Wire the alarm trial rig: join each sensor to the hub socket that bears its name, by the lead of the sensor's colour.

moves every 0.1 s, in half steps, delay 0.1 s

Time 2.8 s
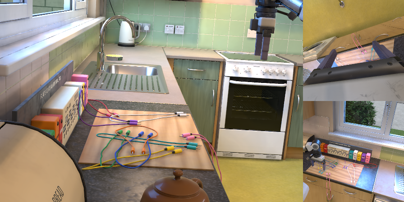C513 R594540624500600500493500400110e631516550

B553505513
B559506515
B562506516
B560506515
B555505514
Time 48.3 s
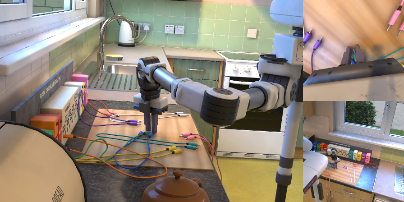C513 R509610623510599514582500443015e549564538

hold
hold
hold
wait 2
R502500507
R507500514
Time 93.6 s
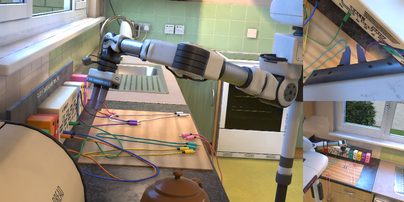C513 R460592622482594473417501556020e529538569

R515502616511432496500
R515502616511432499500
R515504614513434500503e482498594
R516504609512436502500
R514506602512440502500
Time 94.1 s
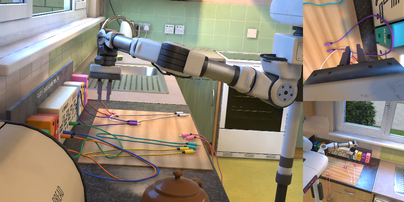C513 R464593653501597476400500497020e520540596

R512520577509454502500
R507530548504468501500
R503528521502484501500
R501522506
R500514497502500501500
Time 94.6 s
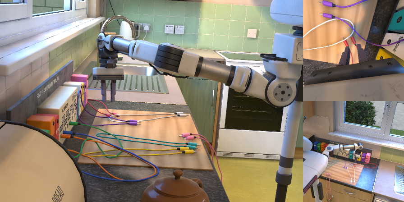C513 R467598671507598483408500460023e518543609

R500506497
R500502500
R500502500
hold
hold
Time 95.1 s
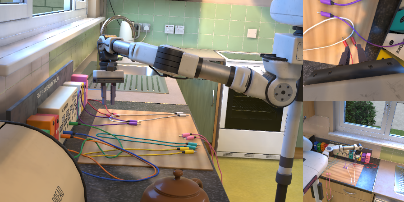C513 R467600671507598484408500460023e518544608

hold
R501506496493496496500
R502516491488490493503e501500527
R502530488480486489500e503502547
R503536487476484488500e503508559
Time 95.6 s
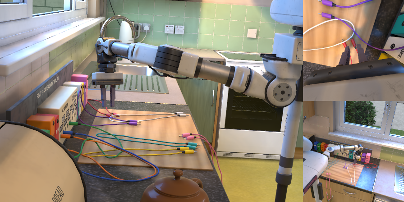C513 R467603669511597478410501456023e518544611

R503534490482488490500e503508547
R502528494489492494500e504502529
R500520497e503498518
R498512499e502496507
R500506500
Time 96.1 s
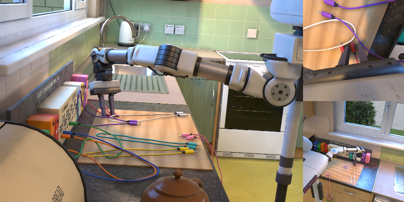C513 R468610667520593468414500449026e519545622

hold
hold
R500502500500500500475
hold
hold
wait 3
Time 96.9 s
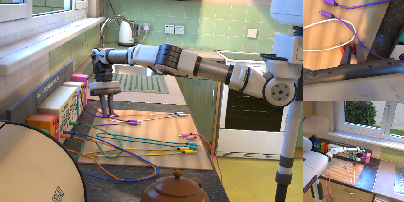C513 R468611667519593468414500449012e519545622

hold
hold
R497500503
R494496508
R491488514
R493476515
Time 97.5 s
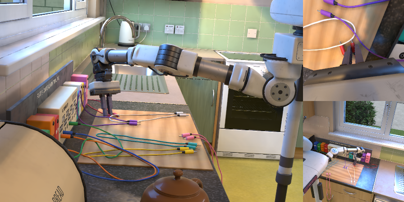C513 R467610668520593468414500449010e519546623

R496462507500508500500
R500454497500518500500
R506458487500536500500
R509468479499554502500
R513474472499566502500
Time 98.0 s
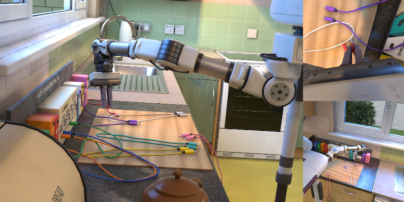C513 R467601669515593466408500462010e520540624

R515478469500572500500
R514478467500574500500
R514480467498576499500
R514480467498576499500e512482416
R512482463498576499500e508506405
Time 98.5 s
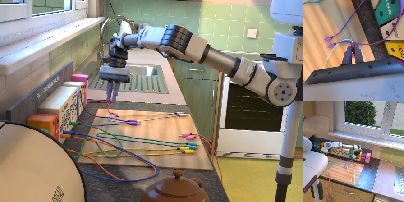C513 R470595660490593464404500527010e523528605

R502486450500576500500e511516395
R493492437500576500500e515532385
R481496419500574500500e525534378
R473500410498574499500e540524380
R470502408498574499500
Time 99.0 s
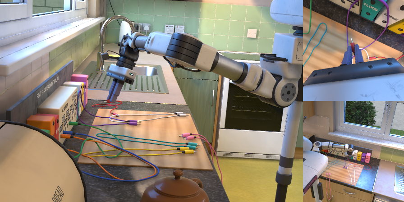C513 R470592646469593480445500584010e527533576

R468504414499570502500
R461512431499554502500
R456518453500538500500
R454520477500520500500
R458518494
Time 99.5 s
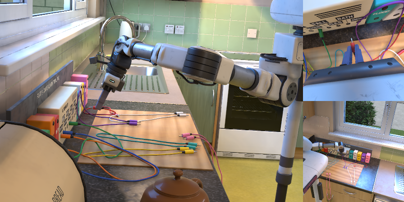C513 R460594626463593499497499600010e537540554

R470510501
R482504500
R490500500
hold
hold
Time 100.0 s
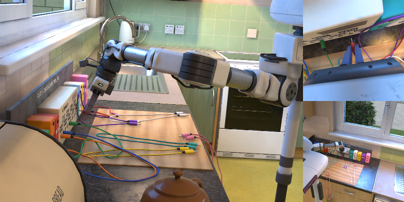C513 R453596625463593500500500600010e534542557

R500500500
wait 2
R499504502
R497508500
R496512499
R494516501
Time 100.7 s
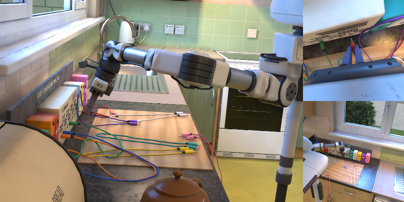C513 R452598625463593500500500600010e534543557

R493516499
R490512500
R487506500
R487504500
R486502501
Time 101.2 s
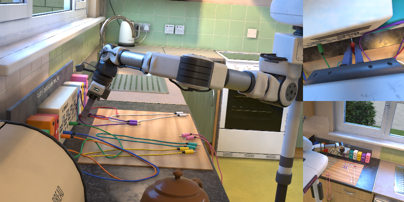C513 R450601625463593500500500600010e533544558

R484500500
R483498502500502500500
R482500500
R479500501
R476500501500500503500
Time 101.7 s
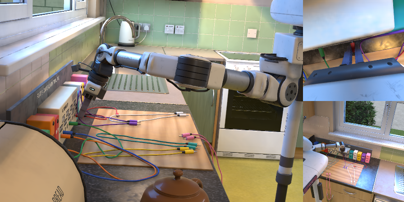C513 R447601625464593500500500600010e531545560

R476500501
R482500500
hold
hold
R492500501
R502500501
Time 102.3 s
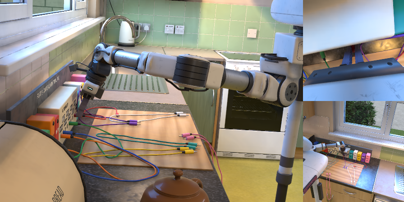C513 R446601625465594500500500600010e530545562

R504500501
hold
hold
R504500501500500500510
R504500501500500500509
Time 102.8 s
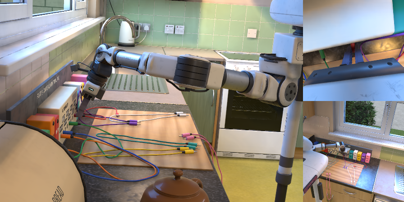C513 R445601625462593500500500600010e531545560

hold
hold
hold
hold
hold
hold
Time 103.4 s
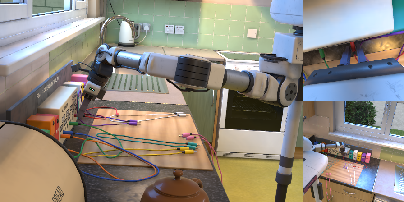C513 R446601625462593500500500600019e532545560

hold
R503494500
R510486500
R524474502
R537466505500496500500
R544466519500484500500
R545474537500468500500
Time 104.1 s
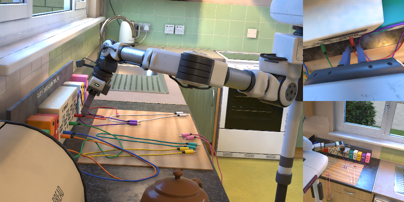C513 R451596625462593500499500600019e534542558

R540486559499450502500
R533496574500436503500
R528500583499428504500
R528502583499426504500
R526502584497426503500
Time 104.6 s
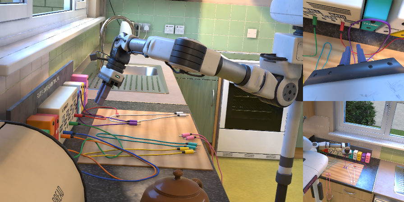C513 R461592641465592481453500588019e527534574

R528500583499426502500
R529500584499426502500
R528502583497426503503
R528504583496428502500
R529504581494428501500e511506631
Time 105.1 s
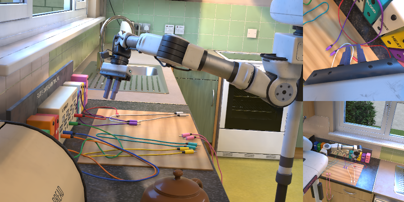C513 R468592663484590460407500538019e520536607

R527508571497436500500e518500616
R521512556499446502500e519506591
R513526529500466500500e509510552
R505532509500484500500
R501526498500494500500
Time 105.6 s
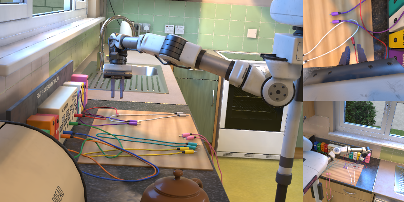C513 R475596680507588454401500486022e523539634

R503516497
R501508496
R500504497
hold
R500502500
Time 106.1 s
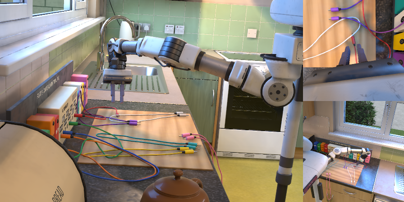C513 R475600679508588454401500483022e523540633

hold
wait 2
R499504494
R502510488500500500497
R502520481
R505526475500498500500
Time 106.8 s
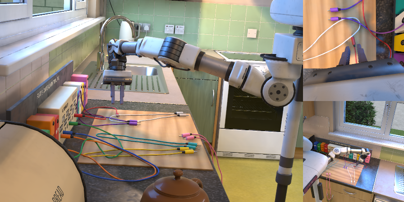C513 R475601678508588454401500483022e522540631

R503528474
R502526481
R500524490
R500522497
R500516500
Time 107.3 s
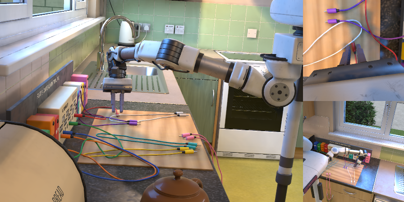C513 R476608673508588454402500483019e521542625

R500508500
R500504500
R500502500500500500481
hold
hold
hold
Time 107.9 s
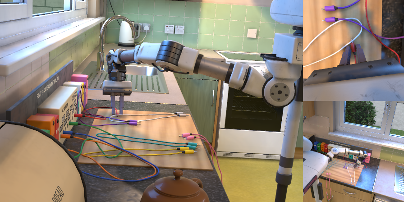C513 R476610673508588454402500482019e520543625

hold
hold
hold
hold
R499500504
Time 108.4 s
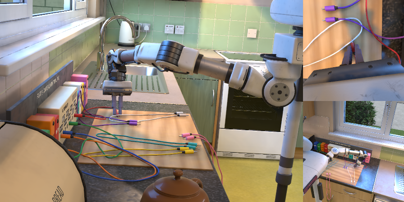C513 R476610673509588454402500483011e520543626

R498498512
R498490519
R498478519
R498462509500504500500
R501446496500510500500
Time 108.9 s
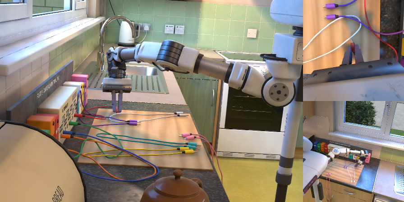C513 R475607676508588454401500483011e521543629

R506432471500522500500
R509426445500532500500
R513428425500540500500
R516436412500542500500
R519452402498534499500
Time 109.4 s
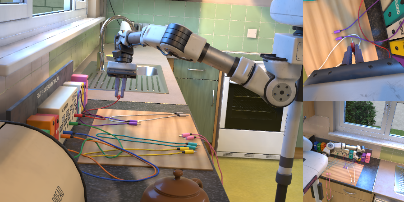C513 R478589663495589454400500510011e523528615

R521470393498526499500e526464384
R521480390498522499500e527486377
R522484386498520499500e526508374
R522484386498520499500e538508378
R522486386500520500500e550502386
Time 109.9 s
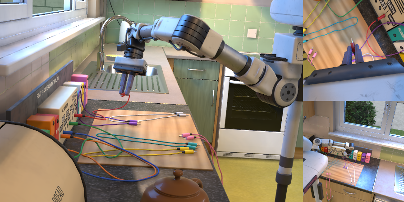C513 R483582634484588456406500533011e531520583

R523486387500518500500e553516386
R521486387498518499500e559520391
R512490385498520499500e569512404
R503494386498524499500e578510409
R496502385500526500500
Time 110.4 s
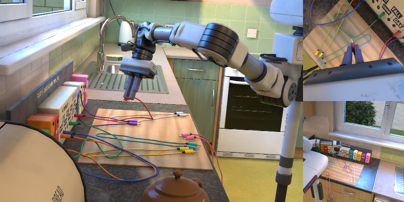C513 R488578604476589460414500551011e546523552

R488508386499526502500
R483510385497526500500
R481510385498526499500
R475512392500532500500
R469516402499538502500
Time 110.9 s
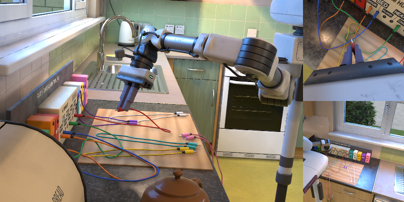C513 R484580573467589467429500571011e568529533

R457526420499550502500
R442534439498562499500
R433538452498570499500
R430540463499570502500
R432538472499556502500
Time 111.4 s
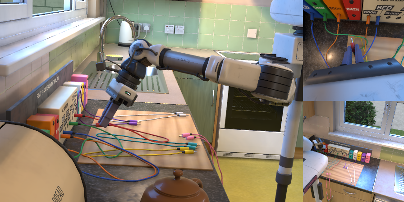C513 R470589555455589488475500597011e577543524

R434536482500538500500
R443530494500522500500
R453522500
R469510500
R482502500
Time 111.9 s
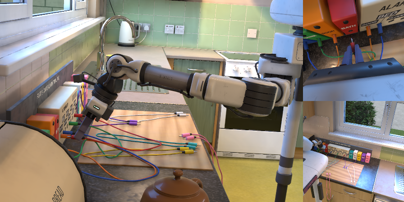C513 R454597552454589500500500600011e569553526

R489500501
hold
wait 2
R499502502
R497506500
R493512499
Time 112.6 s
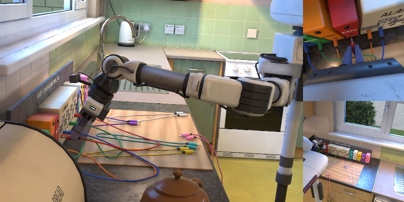C513 R452597552453588500500500600011e566553527

R490514500
R489514501
R489512501500500497500
R487508500
R486504501500500500500
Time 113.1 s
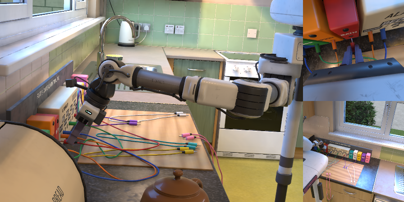C513 R450600552454589500500500600011e564555528

R486502501
R484500500
R482502500
R479502501
R479502501
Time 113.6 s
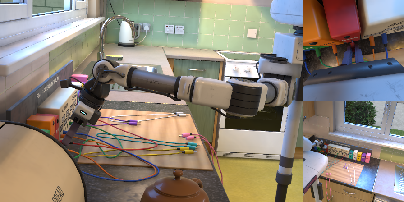C513 R447601552455589500500500600011e561555530

R473502501
R472504500
R479502501
R480502502
hold
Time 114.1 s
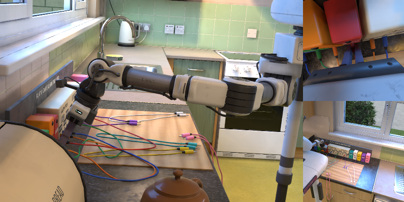C513 R444601552456590500500500600011e558555532

hold
hold
R493502502
R500502503
R502502501
R500502503
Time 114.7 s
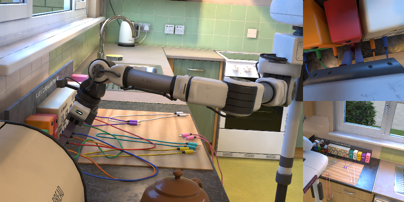C513 R444601552454589500500500600011e559555531

R500502503
hold
R500502503500500500510
R500502503500500500509
hold
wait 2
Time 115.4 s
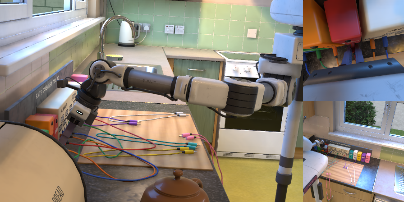C513 R444601552454589500500500600019e559555531

hold
hold
R501500498
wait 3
R504494501
R512484502
R527472502500502500500
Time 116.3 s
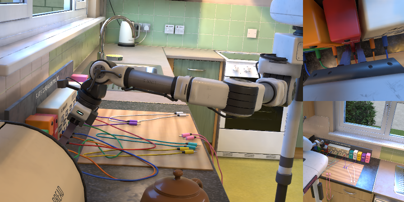C513 R445601552454589500500500600020e559555531

R539464506500506500500
R545466521500522500500
R542476540500540500500
R535490558501558498500
R528498573501570498500
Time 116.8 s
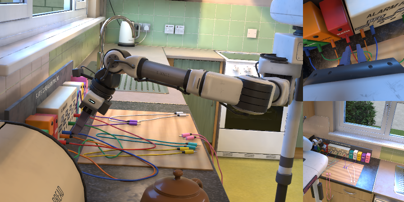C513 R455593557454589507516500599020e567552526

R525502580500576500500
R525502583500578500500e473532511
R523502582500580500500
R523502582500580500500
R525502580498580499500
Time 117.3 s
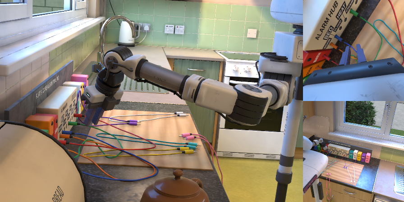C513 R462592577470589535576500565020e563559528

R525500580498578499500
R523500582500578500500
R525502580500578500500
R525502580500580500500
R525500580500580500500
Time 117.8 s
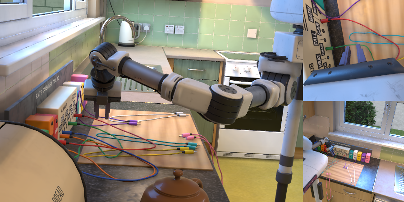C513 R469592599501589546600500498020e549562538

R525500580500578500500
R525500580500578500503
R525502580500578500500
R523502582498578499500
R525500580498578499500
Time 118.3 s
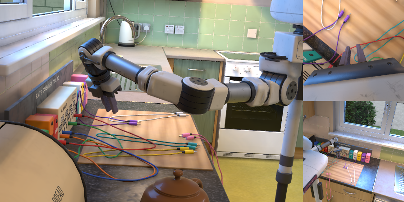C513 R475593620532588534572500431020e532560556

R525500580500578500503e468388585
R524504574500574500500e480372584
R522504565500568503500e481424583
R522518552502552501500e484478557
R518532528500532500500e491494529
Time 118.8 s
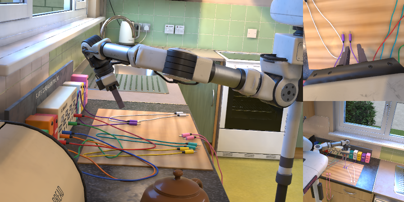C513 R482593641547588505511500401023e523543579

R514528511500514500500e497498510
R509520505
R504512501
R501506498
hold
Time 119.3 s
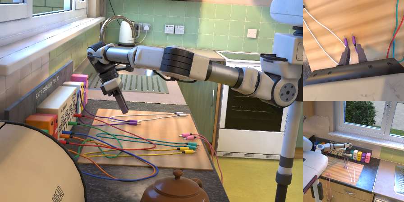C513 R486600645547588498496500400023e522542582

R500502500
hold
hold
hold
R506504499
R511510499
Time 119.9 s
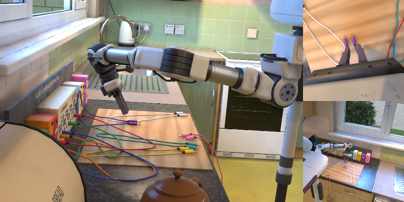C513 R486600645547588498496500400023e522543582

R520518498500498500500
R524526496
R524528496500498500500
R518528497
R511524499
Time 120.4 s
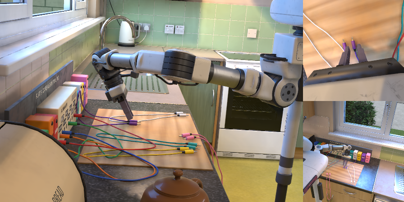C513 R491605644547588499497500400023e523544578

R506522499
R500516500
R498510499
hold
R500502500500500500478
